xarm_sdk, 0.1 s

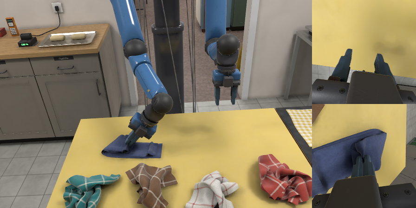R 550 -181 841, -5 -62 -78, -9 -78 62, 4. L 469 200 951, 8 0 -100, -1 -100 0, 50. Base. Camera 1391 -22 1547, -84 -4 -54, 0 100 -7
right.set_servo_cartesian([549.7, -180.5, 841.4, 141.4, -1.1, -5.9])
right.set_gripper_position(35)
left.set_servo_cartesian([468.5, 199.8, 951.3, 180.0, -4.8, -0.5])
left.set_gripper_position(450)
base.move(0.0, 0.0, 0.0)

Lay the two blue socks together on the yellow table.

right.set_servo_cartesian([549.0, -180.3, 836.9, 140.3, -0.2, -5.4])
right.set_gripper_position(0)
left.set_servo_cartesian([468.4, 199.7, 951.3, 180.0, -4.8, -0.5])
base.move(0.0, -0.1, 0.0)
